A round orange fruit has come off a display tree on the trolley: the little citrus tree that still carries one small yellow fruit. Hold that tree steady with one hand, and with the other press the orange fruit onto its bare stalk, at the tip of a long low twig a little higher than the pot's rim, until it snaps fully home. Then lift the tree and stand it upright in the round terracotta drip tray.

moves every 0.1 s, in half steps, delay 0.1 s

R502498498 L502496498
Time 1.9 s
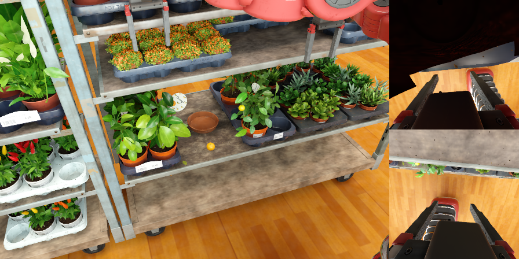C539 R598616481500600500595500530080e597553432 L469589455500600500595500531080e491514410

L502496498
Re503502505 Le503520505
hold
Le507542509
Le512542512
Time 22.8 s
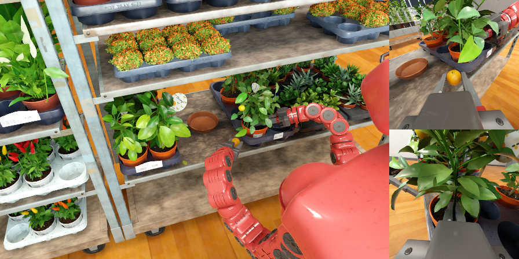C539 R556704512407534516515494599005e637709465 L537709488536537585591505460034e531723406

hold
hold
hold
hold
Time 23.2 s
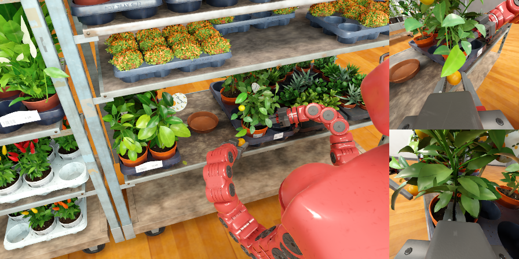C539 R556704512407534516515494599005e637709465 L541708486541542581588504453034e527719407

L500490500
L500482500e486490502
L498472502e477482504
L498468502e473478504
L498468502e475478506
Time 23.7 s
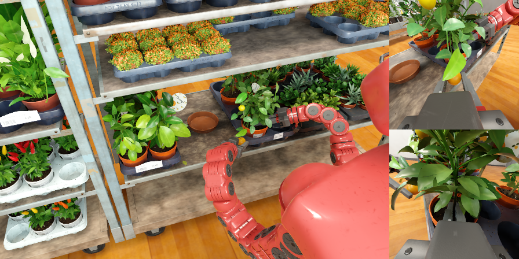C539 R556704512407534516515494599005e637709465 L542706486541543581588504453034e525718408

L498468500e475480504
L500472500e477482502
L500478498e478486498
L500486498e480490497
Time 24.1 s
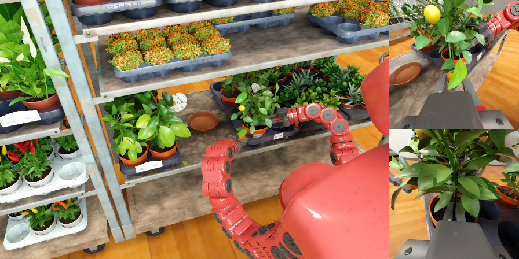C539 R556704512407534516515494599005e637709465 L541701486541543581588504453034e521714408

Le483496493
L502500500
L500504500e486504488
L502510498e486506486
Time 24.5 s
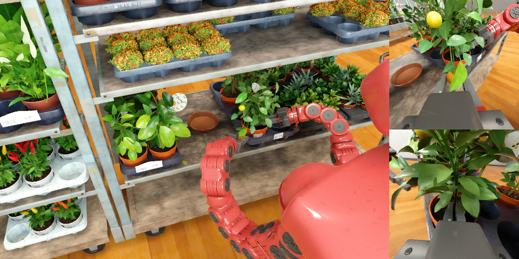C539 R556704512407534516515494599005e637709465 L541700486541543581588504453034e518713408

L500514498e487510484
L500514500e487510482
L500516500e488508486
Le492506488
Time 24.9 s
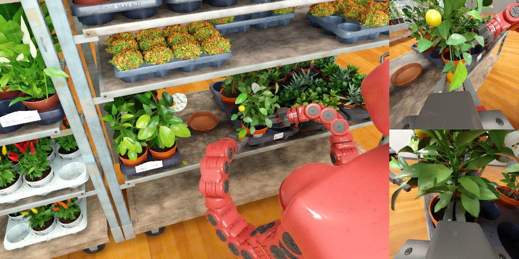C539 R556704512407534517515493599005e637709465 L541701486541542581588504453034e516714405

hold
hold
hold
hold
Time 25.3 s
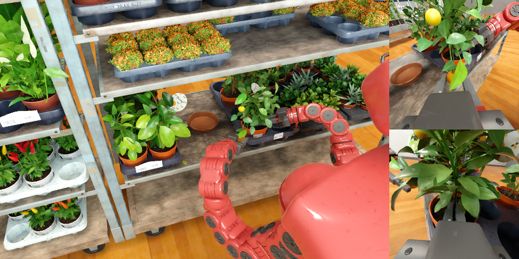C539 R556704512408534517515493599005e637709465 L541701486541541581588505453034e515714404

L501508504
L501502504e492494501
L501498504e486488498
L502494502498500500516e482486497
L502494502
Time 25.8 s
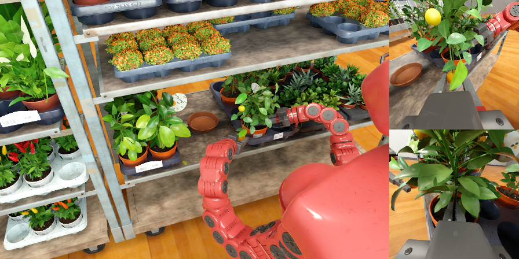C539 R556704512407534517515494599005e637709465 L541701486541542581588504453034e514714404

hold
R500500498
hold
hold
hold
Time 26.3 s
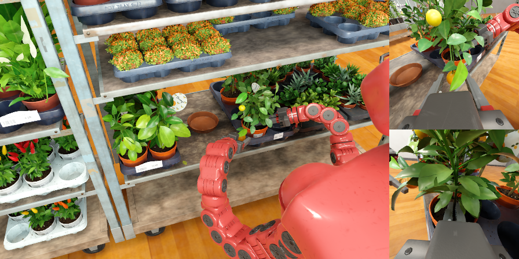C539 R556704513407534516515494599005e637710465 L541701486541542581588504453050e512712403

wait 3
L500498500
hold
hold
L496498489
L487500478e482500475
L477502456e468502448
R500496498 L466504438502500500500e458502426
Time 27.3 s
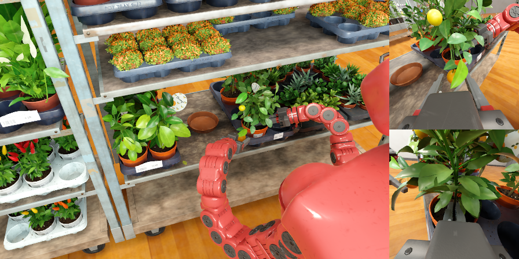C539 R556704513407534516515494599005e637710465 L540701485541542581588504453050e512712402

R500488498 L454510421e453506407
R501478496 L446516412e460516402
R501458496 L440522409e464520399
R500438498 L438524409e466518397
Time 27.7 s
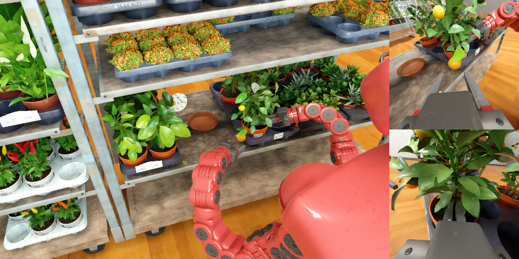C539 R556704512408535516515494599005e637709465 L534703475540542581588505454050e505713390

R500422498 L446522422e472512410
R500412500500500502500 L457516440
R500420498 L472508461
R500440498 L485504479
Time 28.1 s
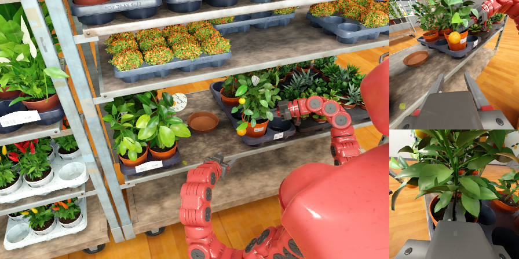C539 R556694512408535516515495599005e637702468 L525706462541541581588504454050e501716375

R502464498
R502478498
L500498498
hold
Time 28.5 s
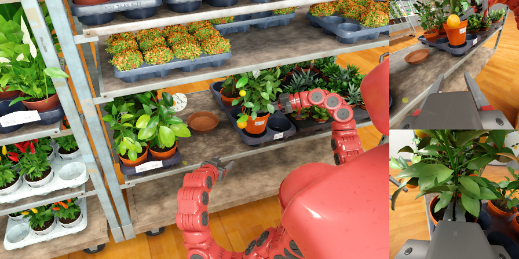C539 R556687512408535516515495599005e637697470 L523707460541542581588504453050e500716373

hold
hold
R493496503500502500500
R486496510500508500500
R470494523500516502500
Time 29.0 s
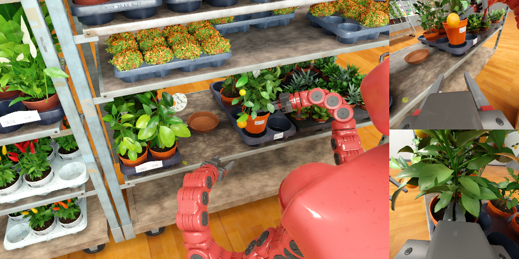C539 R556687513408535516515495599005e637697470 L523707460541542581588504453050e500716373

R458494534502524502500
R444494545502532502500
R432492554502538502500
R426492557502540502500
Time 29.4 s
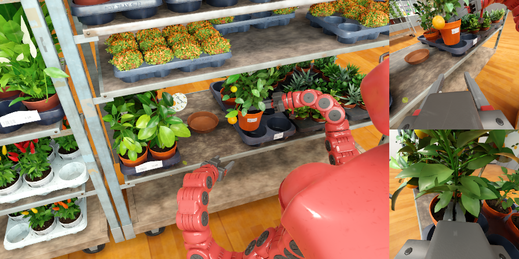C539 R549687518410535528527495596005e631697469 L523707460541542581588504453050e500716373

R425490561502542502500
R423490558502542500500
R425490559502544502500
R422492556502540502500
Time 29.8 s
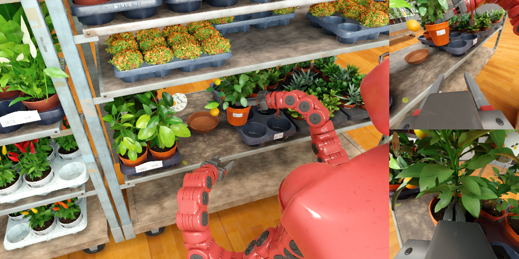C539 R537687528418534546548494588005e617696466 L523707460541542581588504453050e500716373

R420494554502534502500
R413498546502524500500
R406502541
R401510534
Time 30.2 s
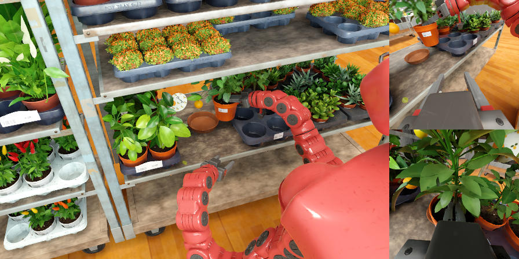C539 R524687536427534560562494579005e600692462 L523707460541542581588504453050e500716373

R397522532500502500500
R402524526
R413528522500498500500
R431520513
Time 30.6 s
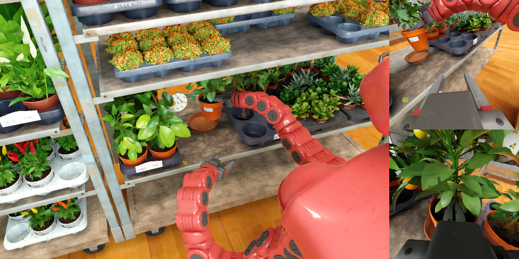C539 R508690542428534561563494578005e587684462 L523707460541542581588504453050e500716373

R454514509
R475506502
hold
hold
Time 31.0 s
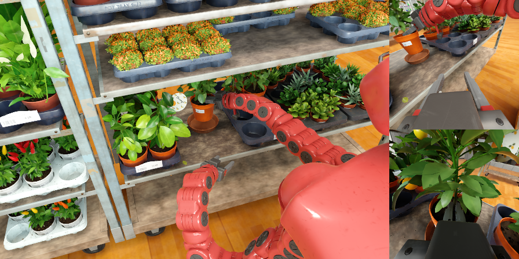C539 R500693544427534560562494578005e581676463 L523707460541542581588504453050e500716373

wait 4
R502492498
hold
hold
R504502499
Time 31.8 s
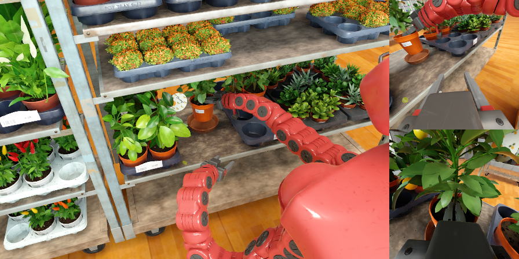C539 R500693544428534560562494578005e580675463 L523707460541542581588504453050e500716373

R504512499
R505526497
R503536496
R503538496500498500500
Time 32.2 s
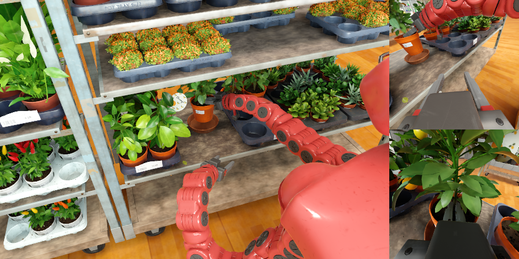C539 R500695544428534560562494578005e581676463 L523707460541542581588504453050e500716373

R503534496
R505524497
R505518497
hold
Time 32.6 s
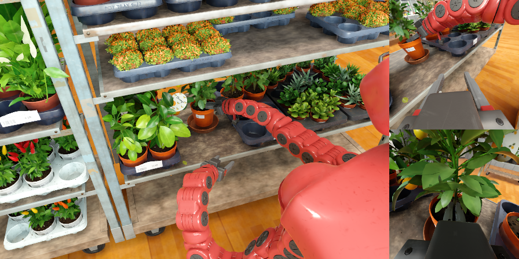C539 R500701544427534560562494579005e581680464 L523707460541542581588504453050e500716373

hold
hold
R500498498500500500511
hold
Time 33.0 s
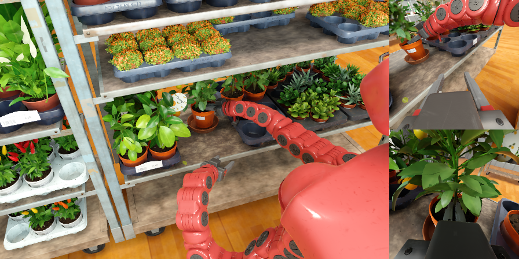C539 R501703544427534560561494579005e582681464 L523707460541542581588504453050e500716373

hold
hold
hold
R509494493
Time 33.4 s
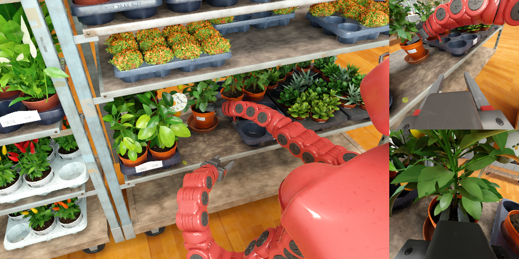C539 R500703544427534560561494579016e582680464 L523707460541542581588504453050e500716373

R518490487
R533484473e511554473
R547476463
R555472452
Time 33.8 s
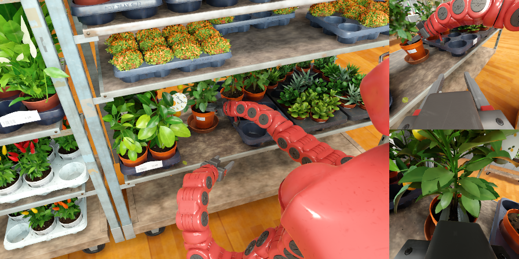C539 R502702543427534560562494579016e582685462 L523707460541542581588504453050e500716373

R561466447
R562466441
R563472436
R565474426
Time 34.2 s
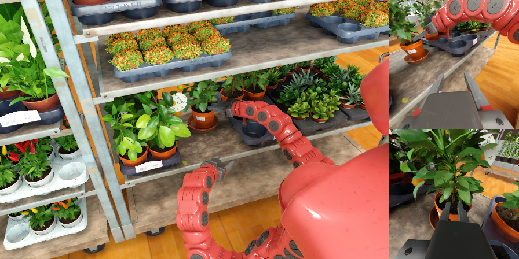C539 R511698535427534560562494578016e589694458 L523707460541542581588504453050e500716373

R565478415
R564482405
R561484403
R552488417
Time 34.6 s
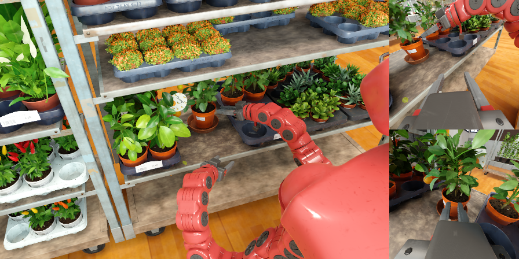C539 R521694523428534560562494578016e600700454 L523707460541542581588504453050e500716373

R539490438
R524496463
hold
hold
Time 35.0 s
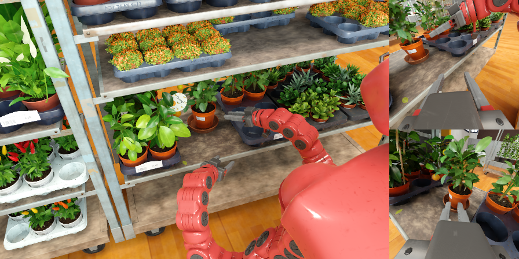C539 R528693512427534560562493578016e607704451 L523707460541542581588504453050e500716373

R503498496
hold
hold
hold
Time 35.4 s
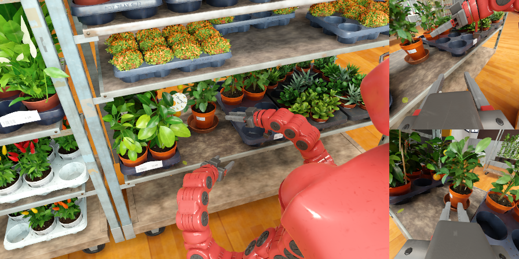C539 R528693511427534560562494579016e608704451 L523707460541542581588504453050e500716373

hold
hold
R500498500
hold
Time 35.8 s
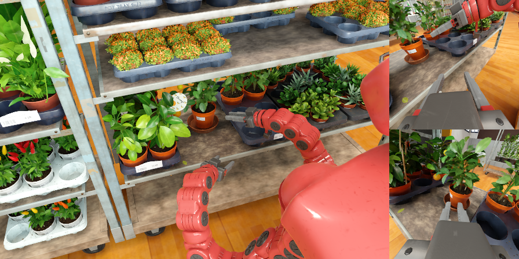C539 R528693511427534560562494579016e608704451 L523707460541542581588504453050e500716373

hold
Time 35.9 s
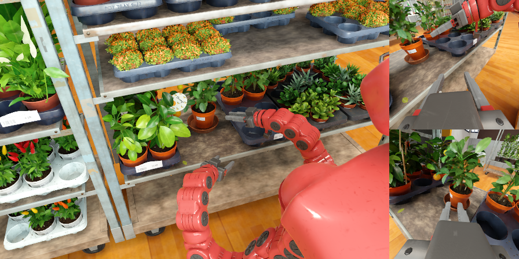C539 R528693511427534560562494579016e608704451 L523707460541542581588504453050e500716373

hold
hold
hold
hold
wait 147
done
